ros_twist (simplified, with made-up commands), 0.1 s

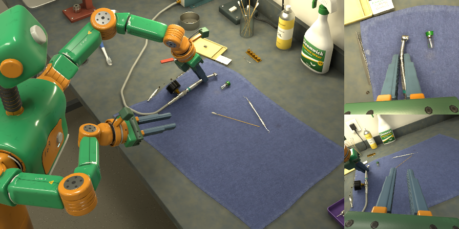R 405 139 136, 71 65 -27, 54 -75 -37, 20. L 437 456 25, 30 32 -90, 79 -62 4, 9. Camera 688 -887 1215, -18 69 -70, 97 22 -4

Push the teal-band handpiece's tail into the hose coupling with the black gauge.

right_twist: {linear: {x: 0.000, y: 0.000, z: 0.000}, angular: {x: 0.00, y: 0.00, z: 0.00}}
right_gripper: {position: 0.020}
left_twist: {linear: {x: 0.001, y: -0.010, z: 0.001}, angular: {x: -0.02, y: -0.12, z: 0.00}}
left_gripper: {position: 0.000}
